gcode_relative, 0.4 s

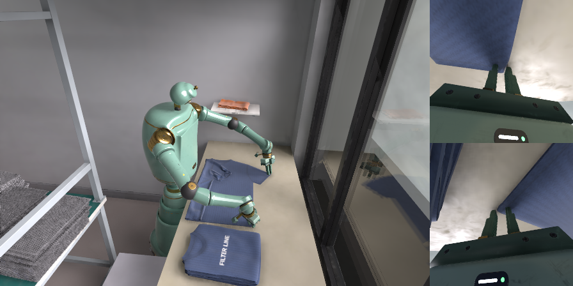R 580 -243 816, 16 32 -93, -84 55 4, 19. L 616 294 816, 24 -19 -95, 50 86 -5, 16. Base. Camera 686 -1300 1877, -26 84 -47, 96 30 1

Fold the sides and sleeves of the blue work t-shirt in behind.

T1 G91 G1 X-2.5 Y1.2 Z-0.2 A0.0 B0.1 C-0.1 S14.6
T2 G91 G1 X-1.1 Y-2.5 Z0.2 A0.1 B0.0 C0.0 S11.9
